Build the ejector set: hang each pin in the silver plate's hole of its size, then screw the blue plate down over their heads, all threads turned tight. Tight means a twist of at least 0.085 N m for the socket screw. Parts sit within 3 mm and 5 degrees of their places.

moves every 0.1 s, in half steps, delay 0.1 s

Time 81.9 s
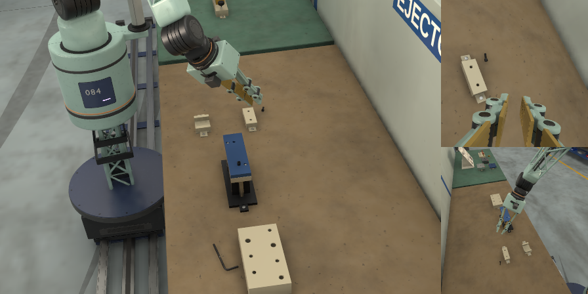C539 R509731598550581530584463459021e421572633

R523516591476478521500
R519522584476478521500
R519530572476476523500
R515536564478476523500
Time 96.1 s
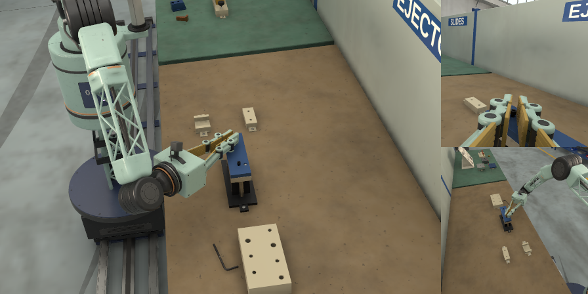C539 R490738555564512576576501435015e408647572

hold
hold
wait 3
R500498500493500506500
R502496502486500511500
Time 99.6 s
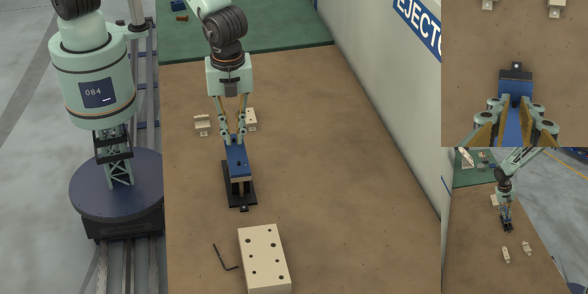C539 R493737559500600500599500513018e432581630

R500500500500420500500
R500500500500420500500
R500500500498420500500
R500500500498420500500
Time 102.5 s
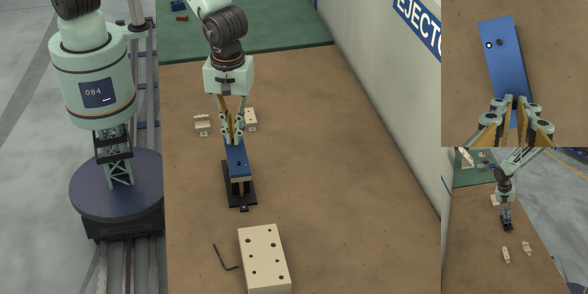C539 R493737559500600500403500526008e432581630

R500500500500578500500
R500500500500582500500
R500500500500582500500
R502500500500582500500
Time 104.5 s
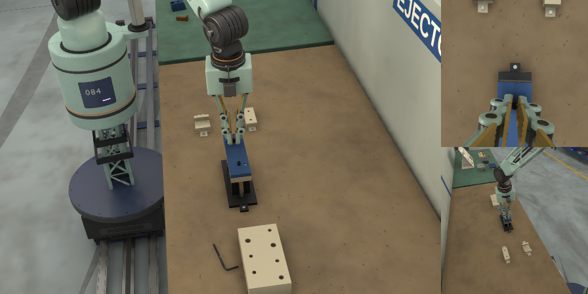C539 R493737559500600500600500493008e432581630

R499498496498580500500
R499498496500580500500
R499498496500580500500
R497498496498580500500
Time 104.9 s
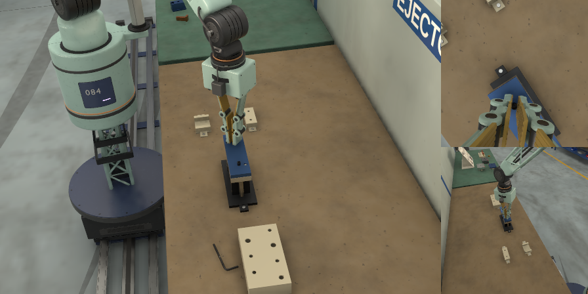C539 R493737559500600500578500437008e432581630

R497498496498582500500
R497498496500582500500
R497498496500580500500
R497498496498580500500
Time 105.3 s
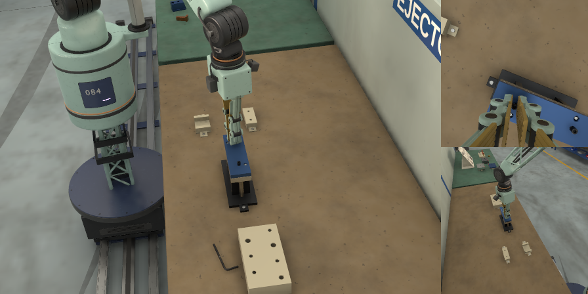C539 R493737559500600501529501404008e432581630

R497498496498580500500
R498498498500580500500
R498498498500582500500
R498498498500576500510
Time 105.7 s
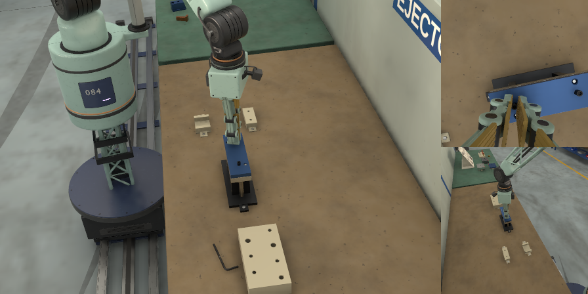C539 R493737559500600500470500405008e432581630

R498498498500546502507
R498498498500516502500
R498498500500502500500
R500500500
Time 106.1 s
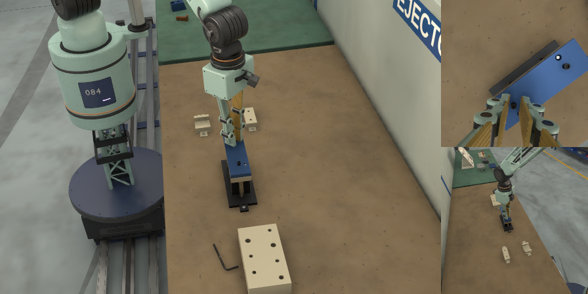C539 R493737558500600500437500422016e432581630

hold
hold
hold
hold
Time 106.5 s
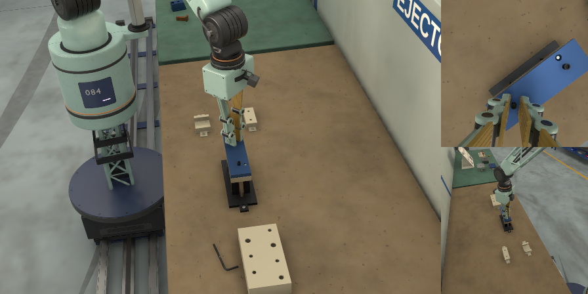C539 R493737559500600500437500422016e432581630

R500500500500466500500
R500500500500432500500
R500500500500418500500
R500500500500416500500
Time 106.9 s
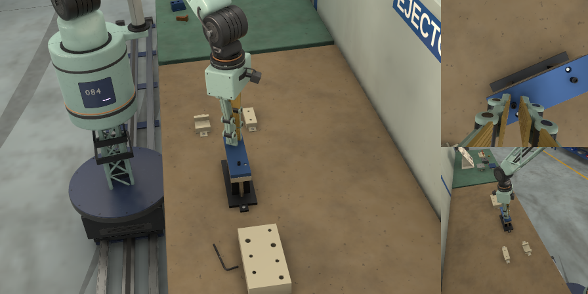C539 R493737559500600500465500406016e432581630

R498500500500416500500
R500500500500418500500
R500500500500418500500
R500500500500418500500
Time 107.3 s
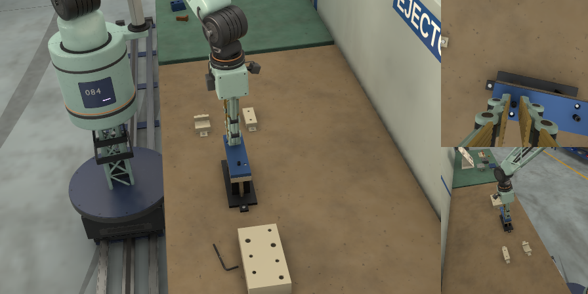C539 R493737559500600500526500403016e432581630

R500500500500418500500
R500500500500418500500
R500500500500418500500
R500500500500418500500
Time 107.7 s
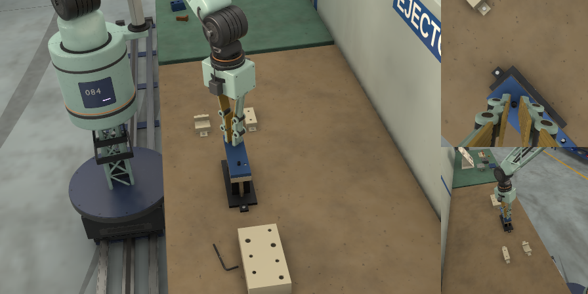C539 R493737559500600500577500436016e432581630

R500500500500418500500
R500500500500418500500
R500500500500418500500
R500500500500418500500
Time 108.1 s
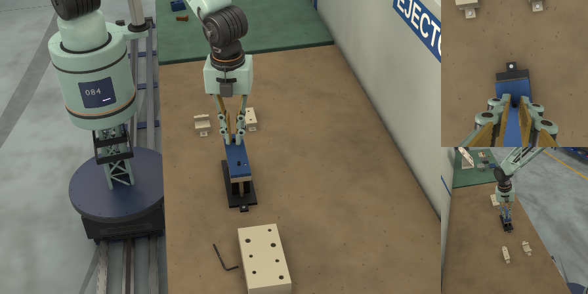C539 R493737559500600500600500492016e432581630

R500500500500418500500
R500500500500418500500
R500500500500418500500
R500500500500418500500
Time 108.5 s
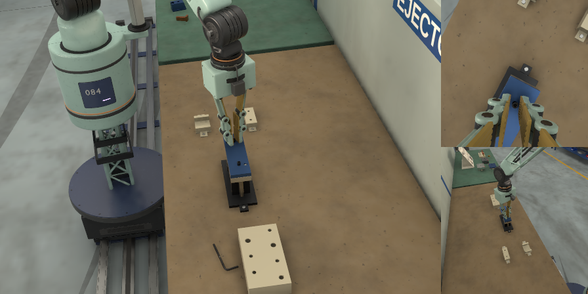C539 R493737559500600500586500551016e432581630

R500500500500418500500
R500500500500418500500
R500500500500418500500
R500500500500418500500
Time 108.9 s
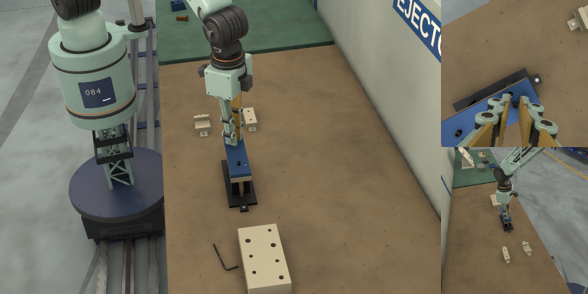C539 R493737559500600500541500591016e432581630

R500500500500418498500
R500500500500418498500
R498500500500418500500
R500500500498418500500
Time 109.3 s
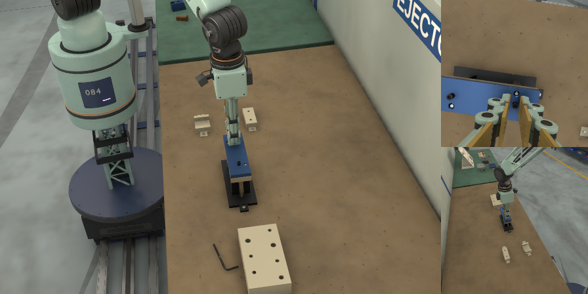C539 R493737559500600500481500598016e432581630

R500500500498418500500
R500500502500418500500
R500500500500418500500
R500500500500418500500
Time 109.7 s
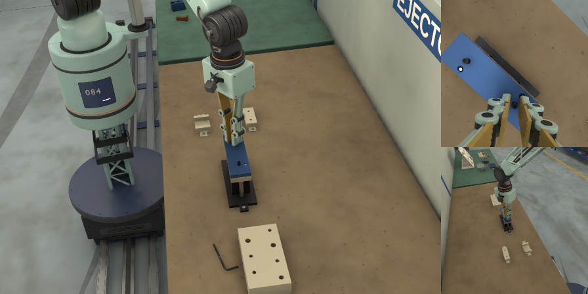C539 R493737559500600500428500569016e432581630

R500500500500418500500
R500502500500418500500
R500500500500418500500
R500498500500424500500
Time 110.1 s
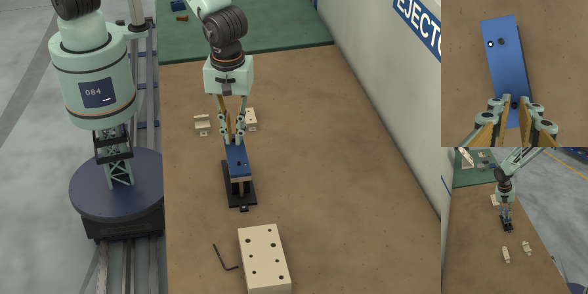C539 R493737559500600500401500515016e432581630

R500500500500452500500
R500502500500482500500
hold
R500500500500500500484
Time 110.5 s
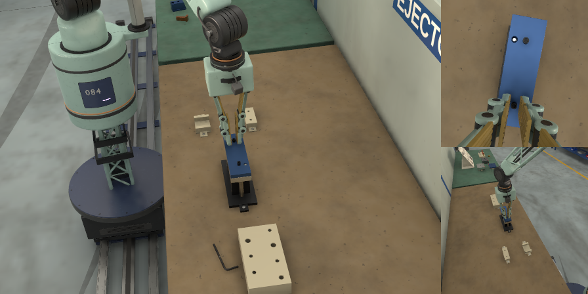C539 R493737559500600500401500485016e432581630

hold
hold
hold
hold
hold
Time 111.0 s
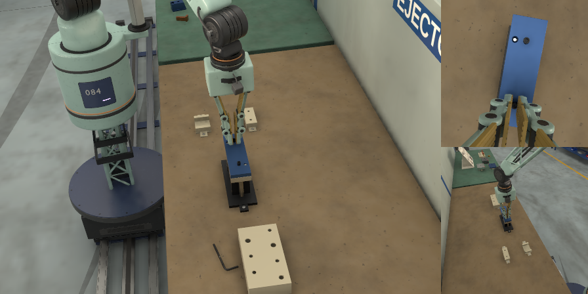C539 R493737559500600500401500485008e432581630

hold
hold
R500500500500536500500
R500500500500570500500
R500500500500582500500
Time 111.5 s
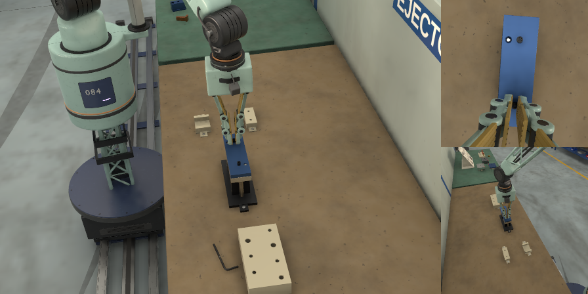C539 R493737559500600500400500503008e432581630

R500500500500580500500
R500500500500582500500
R500500500500582500500
R500500500500582500500
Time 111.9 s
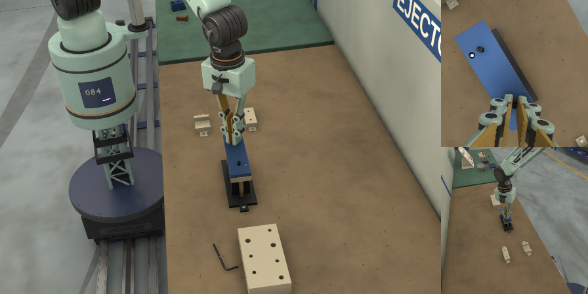C539 R493737559500600500420500560008e432581630

R500500500500582500500
R500500500502582500500
R500500500502582500500
R500500500500582500500
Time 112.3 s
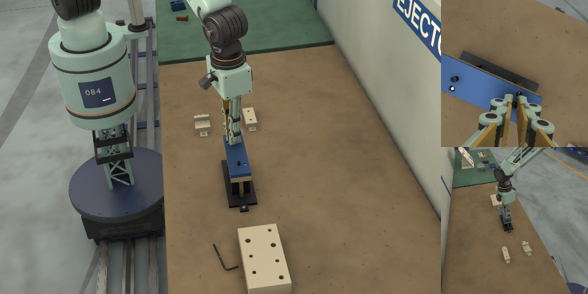C539 R493737559500600500469500595008e432581630

R500500500500582500500
R500500500500582500500
R500500498500584500500
R500500500500584500500
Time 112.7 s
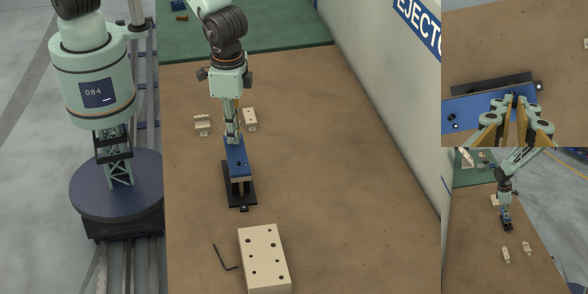C539 R493737559500600500529500596008e432581630

R500500498500582500500
R500498498500582500500
R500498498500582500500
R500498498500582500500
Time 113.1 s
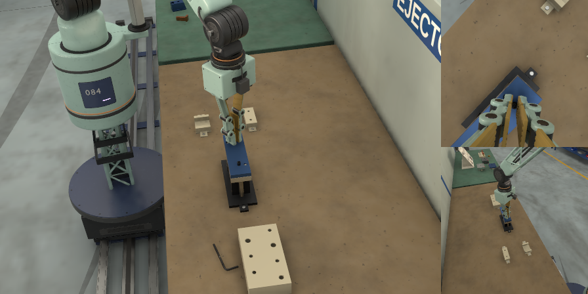C539 R493737559500600500579500561008e432581630

R500498498500582500500
R500498498500582500500
R500498498500582498500
R500498498500582500500
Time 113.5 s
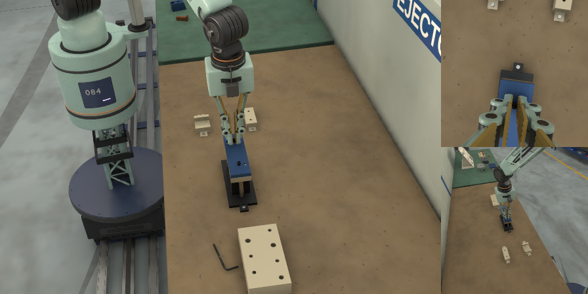C539 R493737559500600500600500504008e433581630

R500498498500582500500
R500498498498582500500
R498498498498582500500
R498498498500582500500
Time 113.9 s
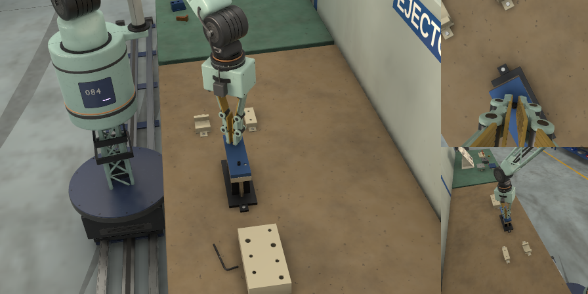C539 R493737559500600500584500446008e432581630

R498498498500582500500
R498498498500582500500
R498498498500582500500
R498498498500584500500
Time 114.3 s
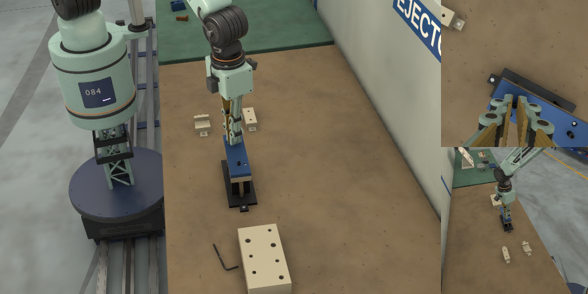C539 R493737559500600500538500407008e432581630

R498498498500582500500
R498498498500582502500
R498498498500582500500
R498498500500582500500
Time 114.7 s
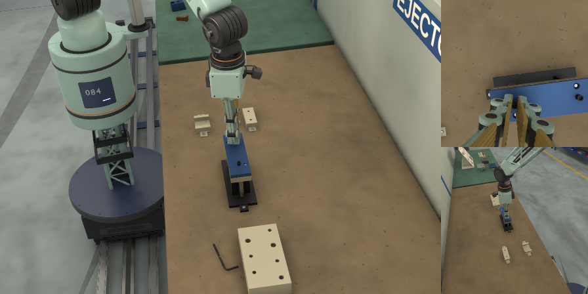C539 R493737559500600500477500403008e432581630

R498498500500576500510
R498498500500548502507
R498498498500518502500
hold
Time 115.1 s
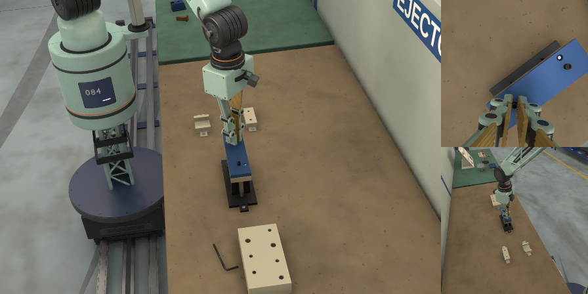C539 R493737559500600500437500422013e432581630

R500500500
hold
hold
hold
R500500500500466500500
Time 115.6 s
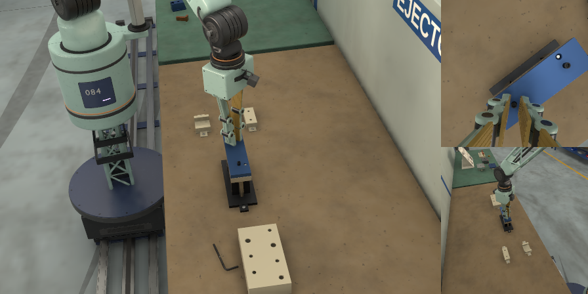C539 R493737559500600500437500422016e432581630

R500500500500430500500
R500500500500416500500
R500500500500416500500
R500500500500418500500
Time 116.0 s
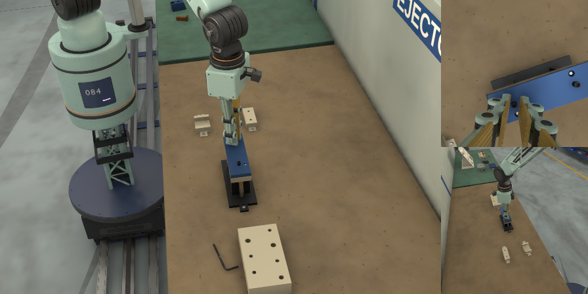C539 R493737559500600500473500404015e432581630

R500500500500416500500
R500500500500416500500
R500500500500418500500
R500500500500418500500
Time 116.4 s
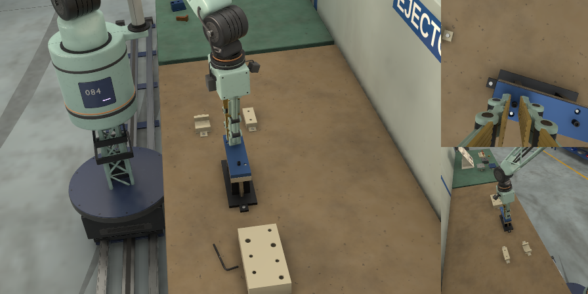C539 R493737559500600500534500406015e432581630

R500500500500416500500
R500500500500416500500
R500500500500418500500
R500500500500418500500
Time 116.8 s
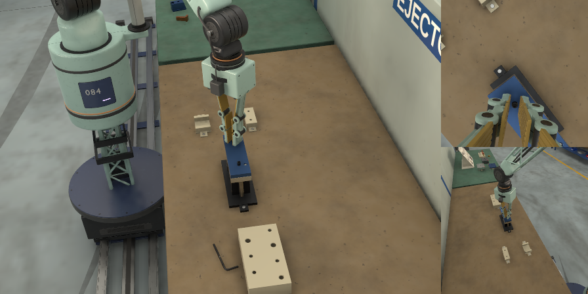C539 R493737559500600500582500443015e432581630

R500500500500416500500
R500500500500416500500
R500500500500418500500
R500500500500418500500
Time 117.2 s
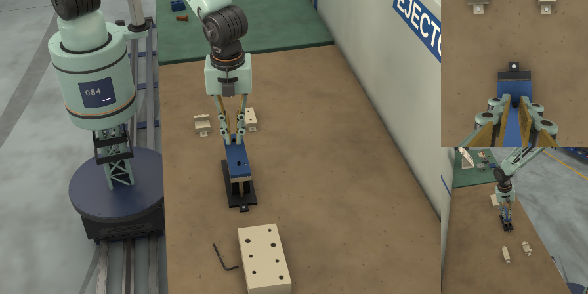C539 R493737559500600500600500502015e432581630

R500500500500416500500
R500500500500416500500
R500500500500418500500
R500500500500418500500
